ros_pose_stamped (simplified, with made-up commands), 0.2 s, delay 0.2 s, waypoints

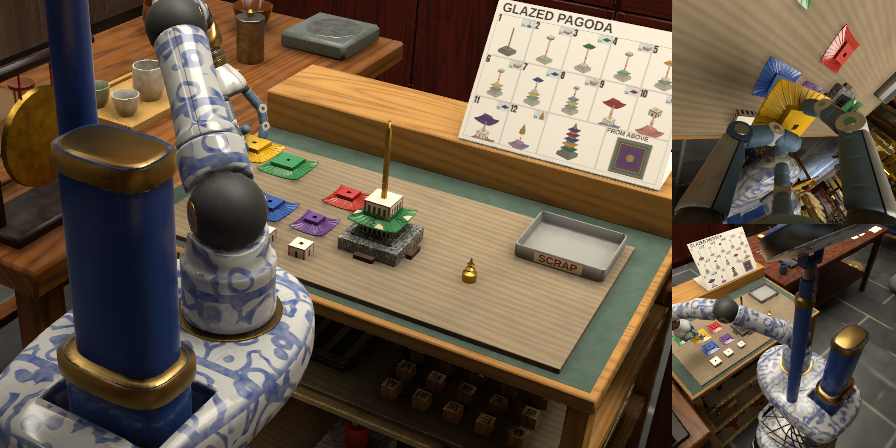R 505 273 947, -1 -49 -87, 0 -87 49, 34, tips 0 10 120, 30 13 149, -30 13 149. Base. Camera -944 -722 1777, 76 42 -50, 50 -87 4
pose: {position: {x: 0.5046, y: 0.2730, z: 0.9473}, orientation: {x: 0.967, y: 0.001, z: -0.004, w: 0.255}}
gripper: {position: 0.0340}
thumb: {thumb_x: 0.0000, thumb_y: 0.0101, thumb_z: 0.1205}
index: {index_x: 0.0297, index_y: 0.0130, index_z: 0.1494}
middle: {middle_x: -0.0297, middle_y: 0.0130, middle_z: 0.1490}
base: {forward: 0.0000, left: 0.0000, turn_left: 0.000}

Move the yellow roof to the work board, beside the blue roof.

pose: {position: {x: 0.5048, y: 0.3298, z: 0.8714}, orientation: {x: 0.972, y: 0.004, z: -0.002, w: 0.235}}
gripper: {position: 0.0194}
thumb: {thumb_x: 0.0000, thumb_y: 0.0100, thumb_z: 0.1205}
index: {index_x: 0.0192, index_y: 0.0116, index_z: 0.1471}
middle: {middle_x: -0.0190, middle_y: 0.0117, middle_z: 0.1467}
base: {forward: 0.0002, left: 0.0000, turn_left: 0.000}
